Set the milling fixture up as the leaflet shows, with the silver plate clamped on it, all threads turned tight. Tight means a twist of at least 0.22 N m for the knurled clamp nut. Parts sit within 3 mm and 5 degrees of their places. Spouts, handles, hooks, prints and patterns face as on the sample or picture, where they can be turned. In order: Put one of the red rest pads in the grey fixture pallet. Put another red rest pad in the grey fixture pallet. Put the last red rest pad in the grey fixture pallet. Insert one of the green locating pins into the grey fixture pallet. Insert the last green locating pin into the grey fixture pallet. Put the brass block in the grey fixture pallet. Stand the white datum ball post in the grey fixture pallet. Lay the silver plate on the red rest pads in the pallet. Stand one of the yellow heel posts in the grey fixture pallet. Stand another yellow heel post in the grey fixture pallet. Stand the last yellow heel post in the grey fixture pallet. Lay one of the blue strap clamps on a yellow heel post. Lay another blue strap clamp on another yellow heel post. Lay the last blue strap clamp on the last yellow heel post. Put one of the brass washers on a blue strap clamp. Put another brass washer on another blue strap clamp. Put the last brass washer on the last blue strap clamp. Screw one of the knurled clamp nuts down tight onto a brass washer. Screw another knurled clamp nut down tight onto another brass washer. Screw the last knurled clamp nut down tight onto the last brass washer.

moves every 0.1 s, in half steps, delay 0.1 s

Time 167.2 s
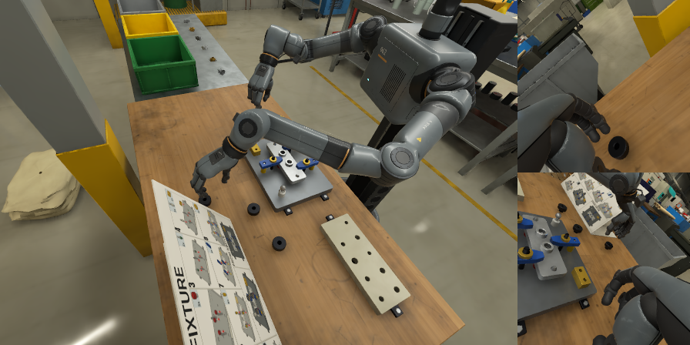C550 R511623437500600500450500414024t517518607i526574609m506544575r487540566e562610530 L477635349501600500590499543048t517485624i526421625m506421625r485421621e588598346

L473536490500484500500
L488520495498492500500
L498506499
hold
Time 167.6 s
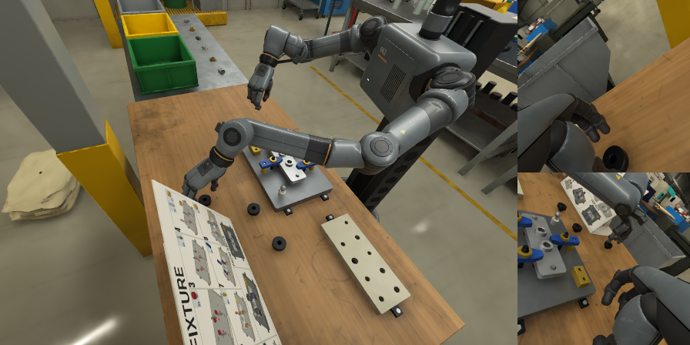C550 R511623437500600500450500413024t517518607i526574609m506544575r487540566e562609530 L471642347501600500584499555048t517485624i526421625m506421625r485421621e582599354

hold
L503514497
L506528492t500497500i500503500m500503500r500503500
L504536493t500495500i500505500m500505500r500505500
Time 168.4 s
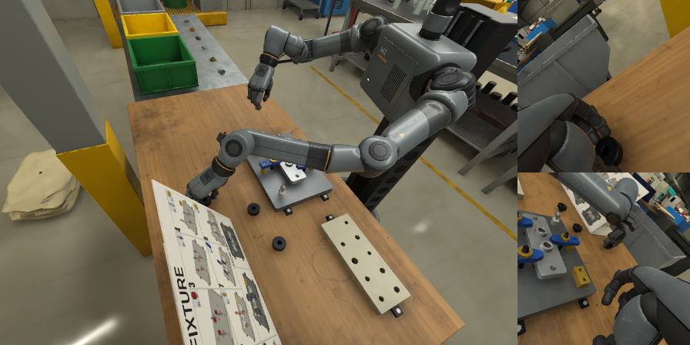C550 R511623437500600500450500413024t517518607i526574609m506544575r487540566e562609530 L471650346500600501584500555038t517481624i526426625m506427625r485426621e583602354

Lt500500499i499506500m500505500r500505500
Lt500498499i500502499m500501499r501507500
Lt500492499i500504499m500501499
Lt501486498i500505499m500501499
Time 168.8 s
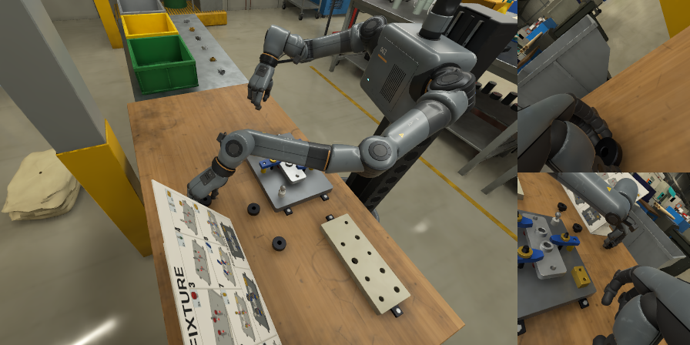C550 R511623437500600500450500413024t517518607i526574609m506544575r487540566e562609530 L471650346500600501584500555034t517481624i525431625m506431625r486433621e583602354

Lt501484497i499507498m500503499
L500490500t502486497
L503478503i499509498m500505499r500501500
L520462516e516490471
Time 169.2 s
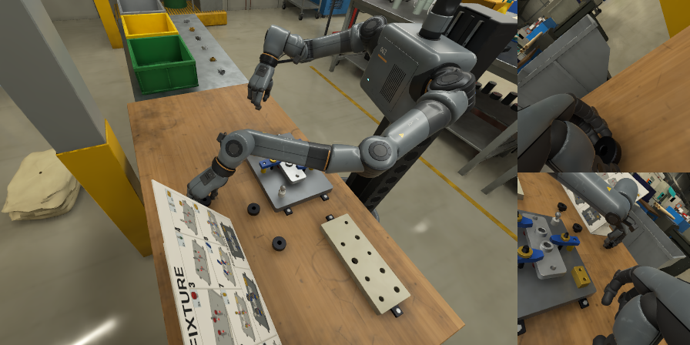C550 R511623437500600500450500413024t517518607i526574609m506544575r487540566e562609530 L472650346500600501584500555031t516478623i526430625m506430625r486436621e583602354

L542452529
L563450538
L573450546
L581454552
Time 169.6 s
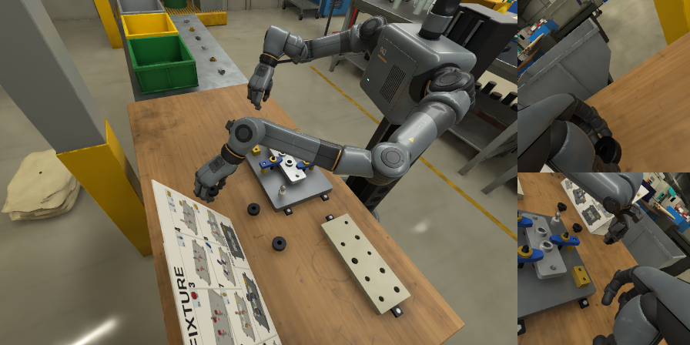C550 R511623437500600500450500413024t517518607i526574609m506544575r487540566e562610530 L479641351499600500584500555031t517478623i526430625m506430625r486437621e589601346

L581458554500500498500
L581462554
L583464554e533498475
L584468556e532498478
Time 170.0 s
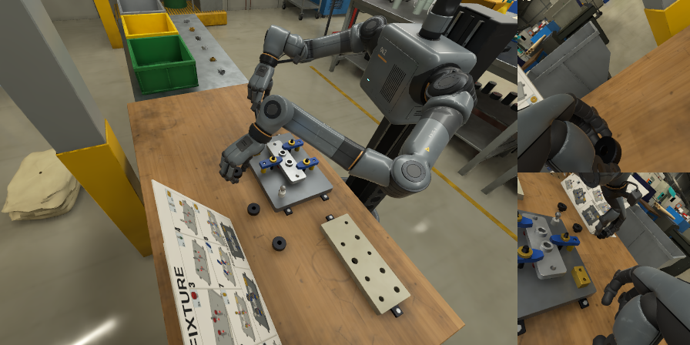C550 R511623437500600500450500413024t517518607i526574609m506544575r487540566e562610530 L496632363499600500584501555031t517478623i526430625m506430625r486437621e599603339

L584472556e525500484
R500500500 L581478554
L576482549
L557494540
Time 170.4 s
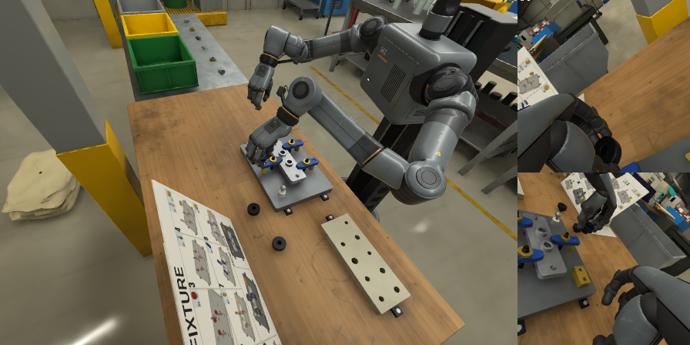C550 R511623437500600500450500413024t517518607i526574609m506544575r487540566e562609530 L514626375499600500584501555031t517478623i526430625m506430625r486437621e605603335

L540506527
L520506514
hold
L500500500
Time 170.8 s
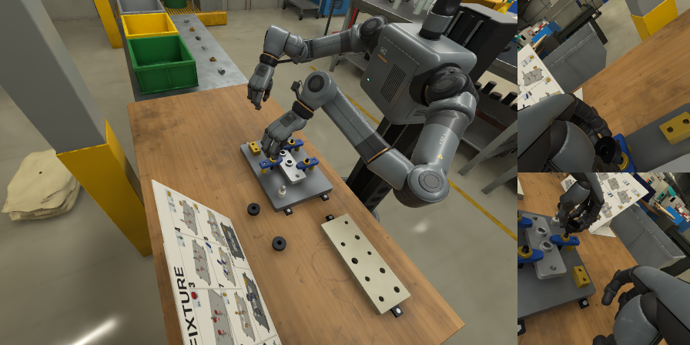C550 R511623437500600500450500413024t517518607i526574609m506544575r487540566e562609530 L523626381500600500584500555031t517478623i526430625m506430625r486437621e608605334

hold
hold
L500504500
L498508499
L498510499
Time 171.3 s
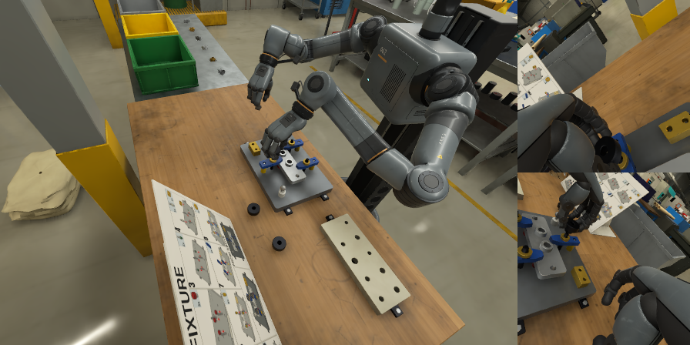C550 R511623437500600500450500413024t517518607i526574609m506544575r487540566e562609530 L523627381500600500584500555031t517478623i526430625m506430625r486437621e608605334

L500510500
L502510500
L502508500
L500508500
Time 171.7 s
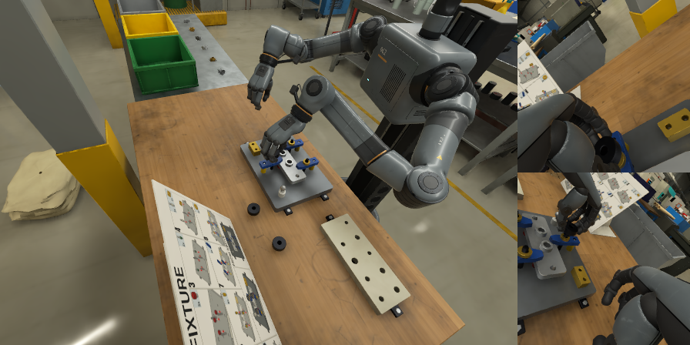C550 R511623437500600500450500413024t517518607i526574609m506544575r487540566e562609530 L523629381500600500584500555031t517478623i526430625m506430625r486437621e608606334

L500508500
L500500500
hold
hold
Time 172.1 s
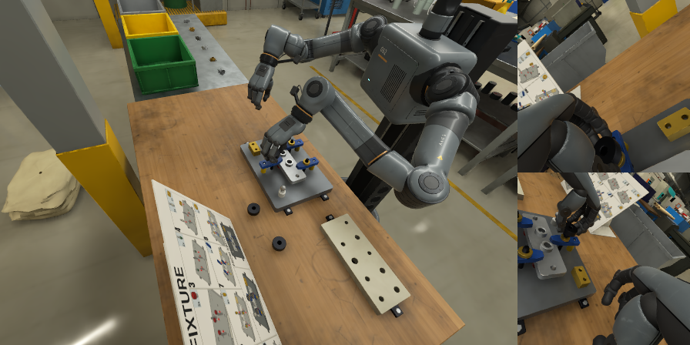C550 R512623437500600500450500413024t517518607i526574609m506544575r487540566e562609530 L523629380500600500584500555031t517478623i526431625m506431625r486437621e609607334

L500500500
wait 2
L500498500t502488498i499507498
L500498500499500502500t501495499i500503499m500502499
L498496499494500510500t500501500i500499500m500499500
L495492497488500517500t500501500r500499500
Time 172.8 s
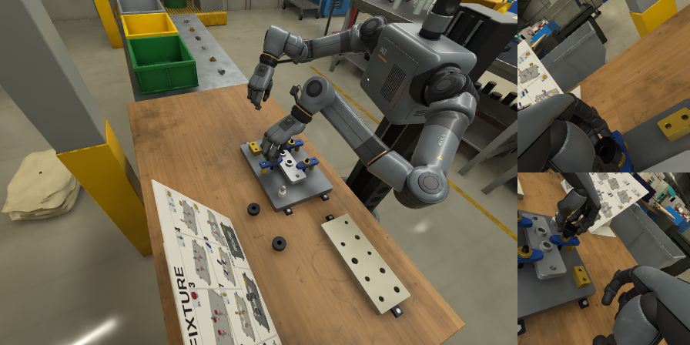C550 R511623437500600500450500413024t517518607i526574609m506544575r487540566e562609530 L523629380499600500584501555031t517479623i526431625m506431625r486437621e609607334

L493492496485500522500t500501500i500498500m500497500r500497500
L492494494485500524500t500500499i500497500m500497500r500496500
L492494494488500519500t501500499i501494500m500494500r499494500
L492496492491498514500t501503500i501489500m500490500r499490500
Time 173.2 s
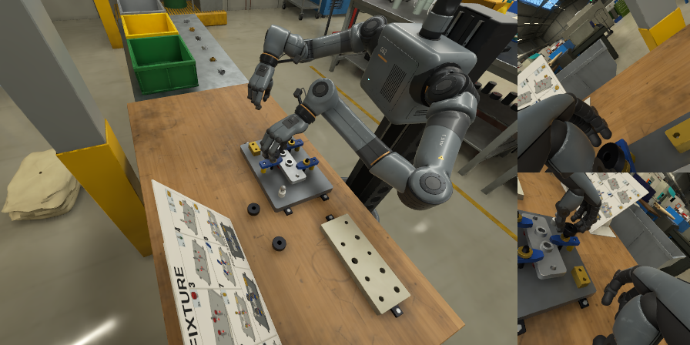C550 R512623437500600500450500413024t517518607i526574609m506544575r487540566e562609530 L522628380484598490583518553042t516487624i526429625m506428625r486435621e611607333

L491498473t501505500i501487500m500488500r499484500
L489500455t501503500i501491500r499485500
L478504454r499489500
L462504464t500494500
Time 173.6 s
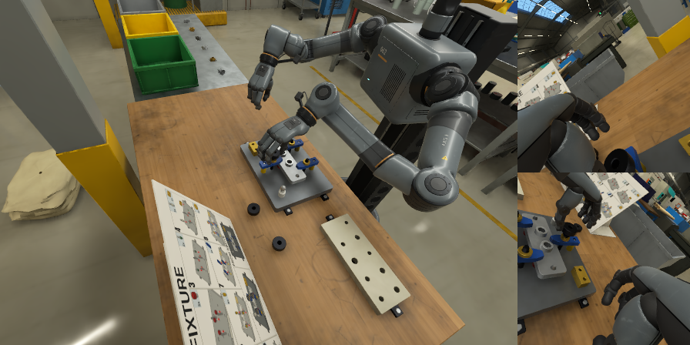C550 R512623437500600500450500413024t517518607i526574609m506544575r487540566e562609530 L521627376479597486581525553066t517499623i527416625m506417625r484420621e614606331

L452504489t503492500e477494508
L452502516t506491501
L470500538t508493501
R499500506 L489500554500500502500t510498501
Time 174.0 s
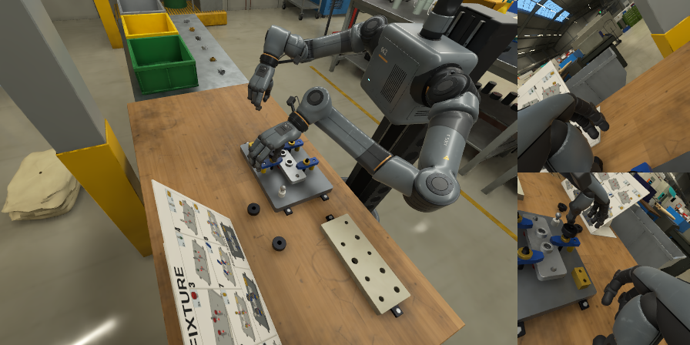C550 R511623436500600501450500413024t517518607i526574609m506544575r487540566e562609530 L513627370479597486581525553059t510491623i527415625m506415625r484415621e611604332

L514502550t509506501
L535504533t505510501
R503498497 L544504504t501512500
L543502481t499510500
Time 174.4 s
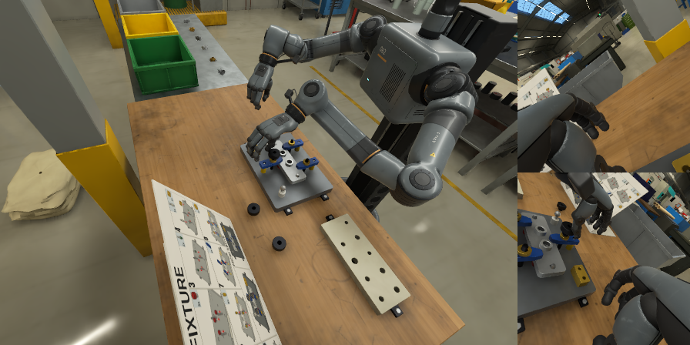C550 R511623438500600500450500414024t517518607i526574609m506544575r487540566e562609531 L514627381478597486581526552055t522486624i527415625m506415625r484415621e606607336

R501498496 L528502464t497508499
L509502453e533482475
R499500496 L485502456t495498500e517482484
L465500465t495493500
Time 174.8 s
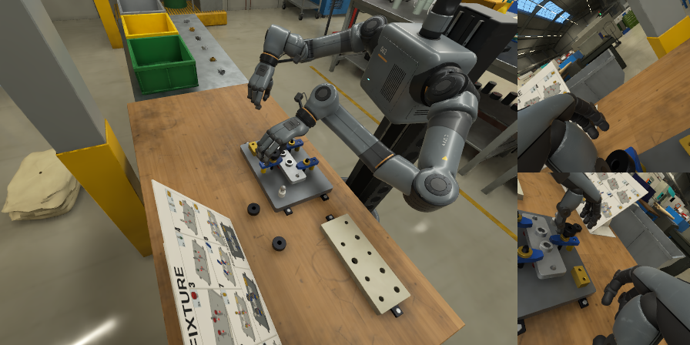C550 R512622437500600500450500414024t517518607i526574609m506544575r487540566e562609530 L520628375478597487581526553070t524502623i527415625m506415625r484415621e614605331

R496504499 L452502487t494489500
L448502515t500487501
L464500538t503490501
R498500509 L487500555t507493501
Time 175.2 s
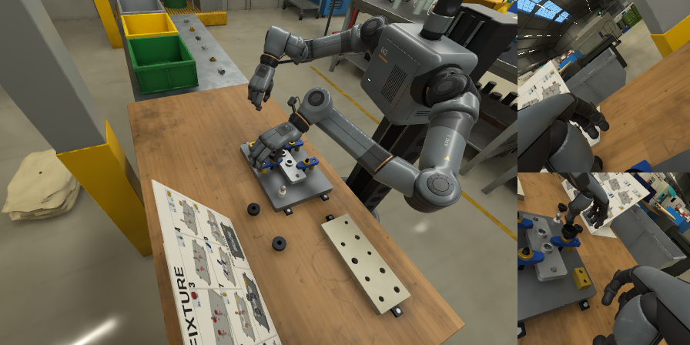C550 R512623436500600501450500413024t517518607i526574609m506544575r487540566e562609530 L514628370479597486581525553063t508495622i527415625m506415625r484415621e611605332

L513500552t507501501
R503498505 L534502537t507509501
R504498499 L546504510t504515501
R503498495 L547504482t500518500e536492477
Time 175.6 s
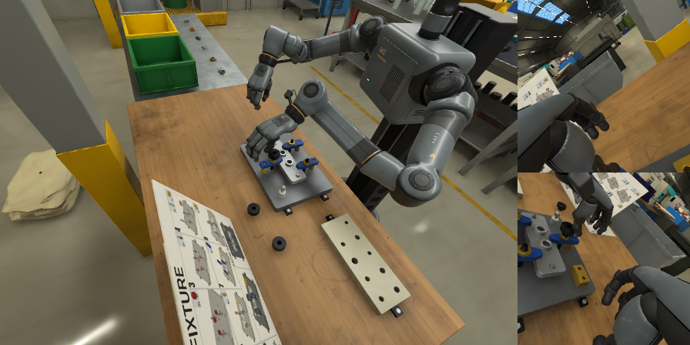C550 R511623438500600500450500414024t517518607i526574609m506544575r487540566e562609531 L513627380478596486581526552046t519478623i527415625m506415625r484415621e606607336

R502498493 L531502459t496516499
R502498493 L512504448t492510499
R501500494 L486502452t495502500
L465502465t494497500
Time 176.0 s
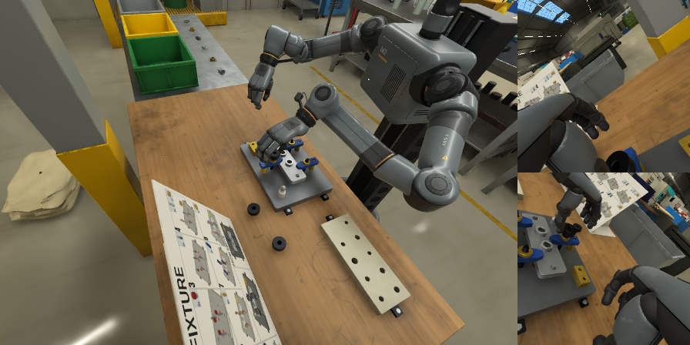C550 R512622437500600500450500414024t517518607i526574609m506544575r487540566e562610530 L520628375478597487581526553070t522502623i527415625m506415625r484415621e614605331

R496502501 L453502491t497493500
R495502505 L451502518t501491500
R496502507 L467500541t506491501
R498502507 L487500555t508494501
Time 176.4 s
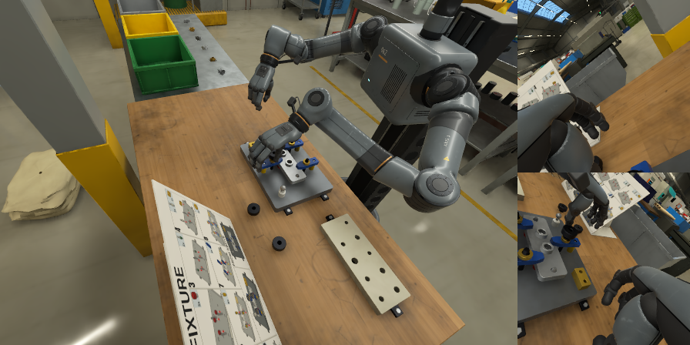C550 R512622436500600501450500413024t517518607i526574609m506544575r487540566e562609530 L514628370479597486581526553065t507496622i527415625m506415625r484415621e611605332

R500500508 L511500555t512503501e479508515
L533502541t508511501
L544504512t506517501
R504498493 L546504487t501517501
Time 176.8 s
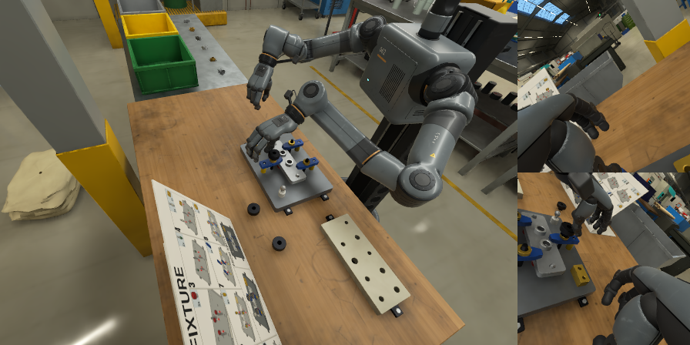C550 R511623438500600500450500414024t517518607i526574609m506544575r487540566e562609531 L513628380478597486581526552049t520481623i527415625m506415625r484415621e606607335

L530502480t498512500
R501500494 L511500487t497507500
R500500498 Lt496502500
Lt496499500
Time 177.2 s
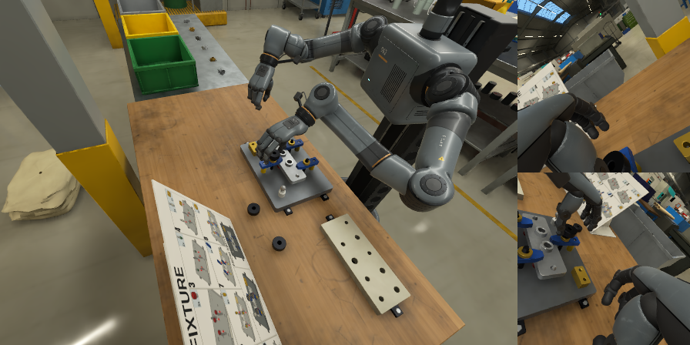C550 R512623437500600501450500413024t517518607i526574609m506544575r487540566e562610530 L520628378478597486581526553068t521499623i527415625m506415625r484415621e611607333

R500500502 Lt496494500
R500500502 L500500502t498493500
Lt499493500
Lt499493500
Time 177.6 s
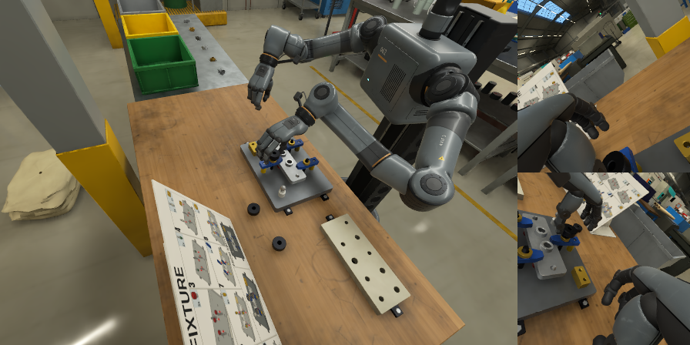C550 R511623437500600500450500413024t517518607i526574609m506544575r487540566e562609530 L520628378478597486581526553066t517498623i527415625m506415625r484415621e611607333

L499500488t499492500
L504500466t499492500
L495500454t499490500
L473500457t499489500
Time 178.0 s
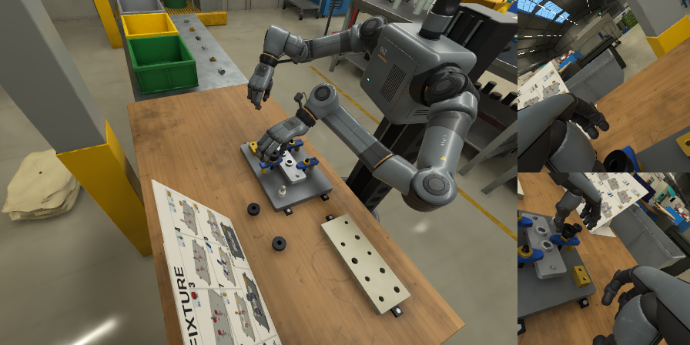C550 R511623437500600500450500413024t517518607i526574609m506544575r487540566e562609530 L521628376478597486581526553066t517498623i527415625m506415625r484415621e614606332

L455500476t501488501e483490504
L446500505t503490501
L458500531t505494501
R499500504 L479500550
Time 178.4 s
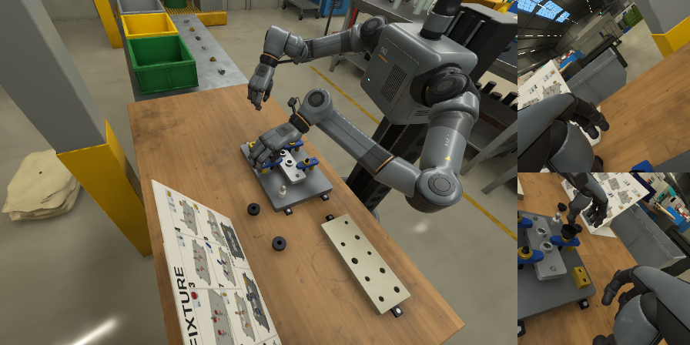C550 R511623436500600501450500413024t517518607i526574609m506544575r487540566e562609530 L513628370478597486581526553055t513487623i527415625m506415625r484415621e612604332

L505500552t505503500
L529502542t503507500
L544502518t501509500
R503498497 L550502492t499510500
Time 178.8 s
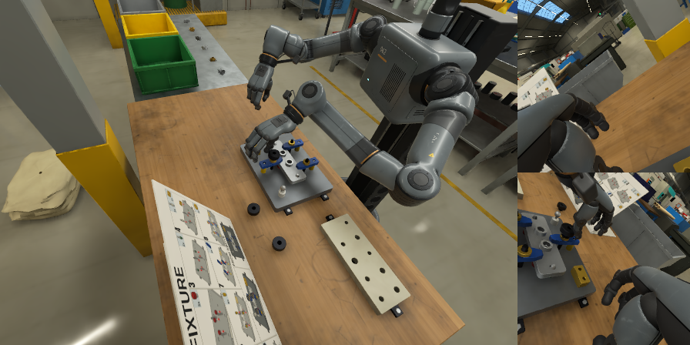C550 R511623437500600500450500413024t517518607i526574609m506544575r487540566e562609530 L513628380478597486581526553052t520483624i527415625m506415625r484415621e606607336

L540500470t497509500e540486472
L523502451t494507500
R499500496 L497500445t494502500
L472500453t494496500
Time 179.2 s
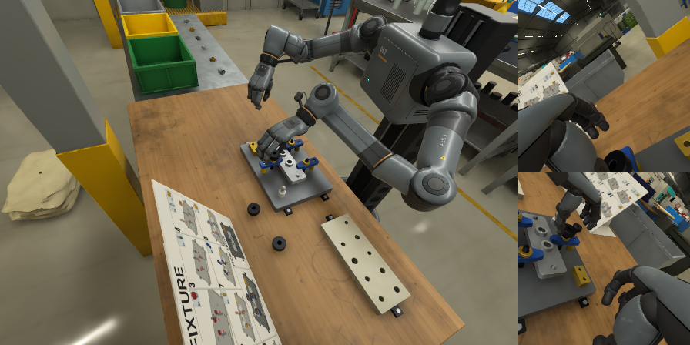C550 R512623437500600500450500414024t517518607i526574609m506544575r487540566e562610530 L521628376478597486581526553067t521499623i527415625m506415625r484415621e613606331

L453500476t497493500
R499502502 L446500505t500491500
R499500504 L456498531t503492500
R499500506 L476498553t507494501
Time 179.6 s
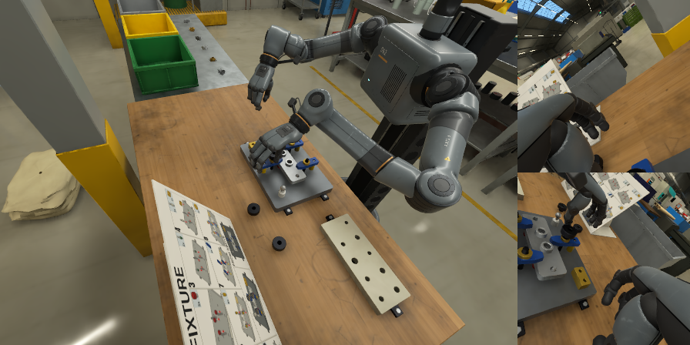C550 R512623436500600501450500413024t517518607i526574609m506544575r487540566e562609530 L514628370479597486581526553064t509495622i527415625m506415625r484415621e612605332

R499500506 L502502559t507501501
L528504549t507508501e490508511
L545504524t505512501e513502493
R503498495 L554502493t502514500
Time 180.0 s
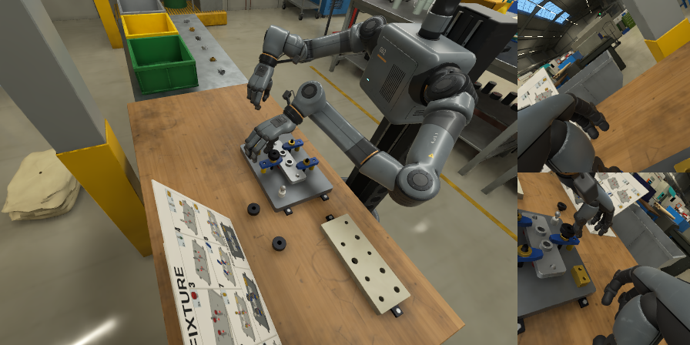C550 R511623438500600500450500413024t517518607i526574609m506544575r487540566e562609531 L512628380478597486581526553050t518482623i527415625m506415625r484415621e606607336

L543502481503500495500t498497500i500505500m500505500r500505500
R501500496 L521504487505500488500t495499500
L508508498510500483500t496499500m500505500r500505500
L505510505515500476500t498497500i500501500m500500499r501506500
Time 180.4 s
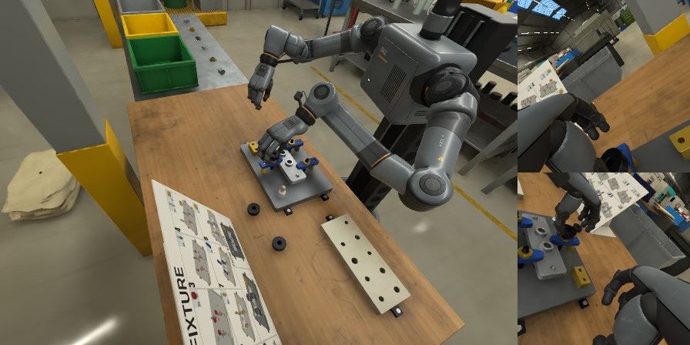C550 R512623437500600501450500413024t517518607i526574609m506544575r487540566e562610530 L521629379482598488582522553056t519492624i527419625m506419625r484418621e611607333

L506510507517500475500t500488499i500505499m500502499
R500498502 L505506505512500481500t501477497i499511498m500505499
L503504503507500488500t500499500i500502500m500501501r500502500
Lt499503501i500503501m500504501r500505500
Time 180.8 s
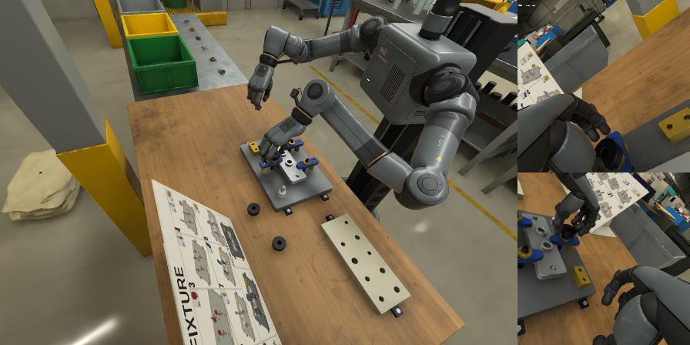C550 R511623437500600500450500413024t517518607i526574609m506544575r487540566e562610530 L523631380498600499584502555042t518482623i526425624m506422624r485424621e609608334

Li500502501m500504501r500505500
Lm500505500r501506500
Li500505500m500505500r501506500
Li500505500m500505500r501506500
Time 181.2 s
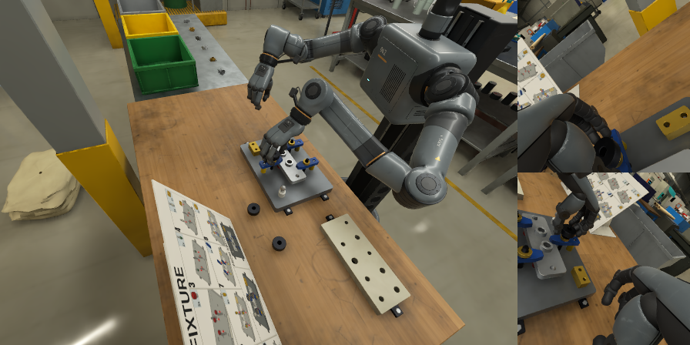C550 R511623437500600500450500413024t517518607i526574609m506544575r487540566e562610530 L523631381500600500584500555041t517485624i526428625m506426625r485429621e609608335

Li500505500m500505500r501506500
Li500501500m500505500r501506500
Lt501491499i500505499m500502499r500502500
R502500500 Lt502479496i499511497m500504498
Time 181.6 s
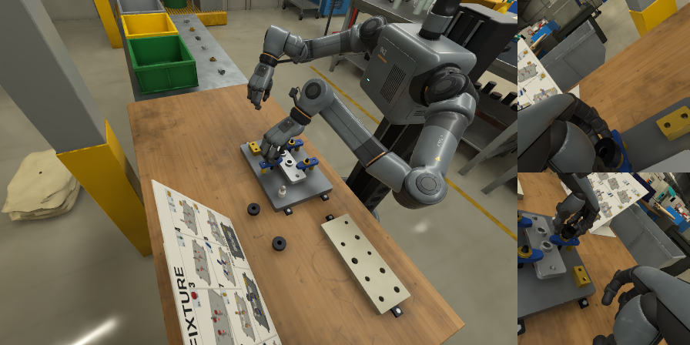C550 R511623437500600500450500413024t517518607i526574609m506544575r487540566e562609530 L523631380500600500584500555037t517485624i525431625m506431625r486436621e609608335

Lt503469492i499517495m500507497
Lt502471491i499517494m500509497
Lt501486497i499509498m500504499
Lt500502500i500500501m500500501
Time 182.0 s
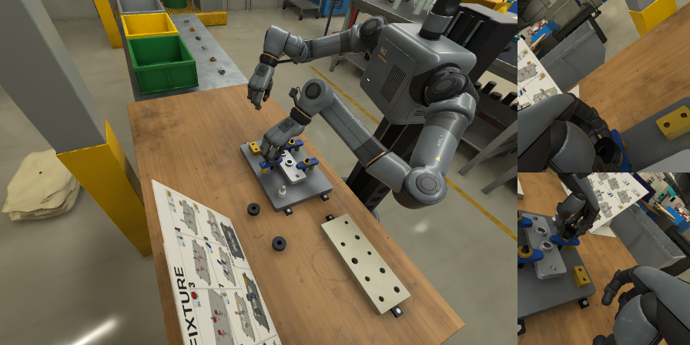C550 R511623437500600500450500413024t517518607i526574609m506544575r487540566e562610530 L523631381500600500584500555030t517478623i525432625m506431624r486436621e609608335

Lt500503500i500499500m500499500r500499500
Lt500503500i500498500m500498500r500498500
Lt500503500i500498499m500498499r500497500
Li500497500m500497500r500497500
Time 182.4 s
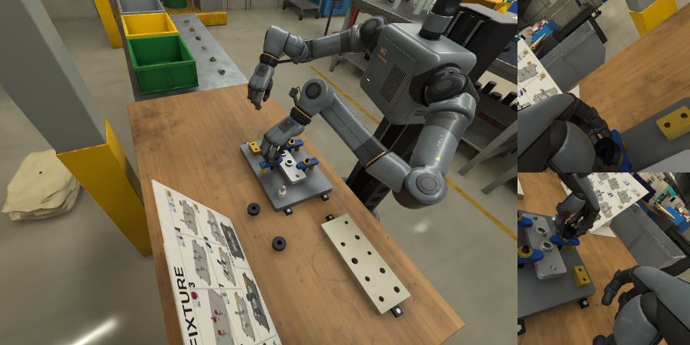C550 R511623437500600500450500413024t517518607i526574609m506544575r487540566e562610530 L523631381500600500584500555035t517482623i526430625m506429625r486435621e609608335

Lt500508500i501489500m500490500r499490500
Lt500508500i501488500m500489500r499484500
Lt500506500m500491500
Lt500502500r499491499
